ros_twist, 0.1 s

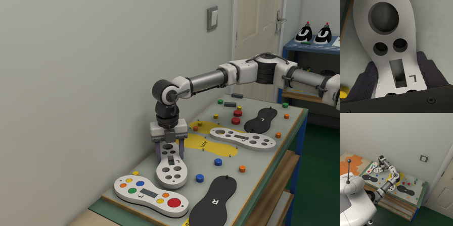R 646 408 48, -1 0 -100, -41 -91 0, 61. Base. Camera -97 833 623, 78 -45 -44, -53 -85 -5

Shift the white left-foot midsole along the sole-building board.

twist: {linear: {x: 0.005, y: 0.002, z: -0.021}, angular: {x: 0.00, y: 0.00, z: 0.00}}
gripper: {position: 0.054}
cmd_vel: {linear: {x: 0.000, y: 0.000}, angular: {z: 0.00}}
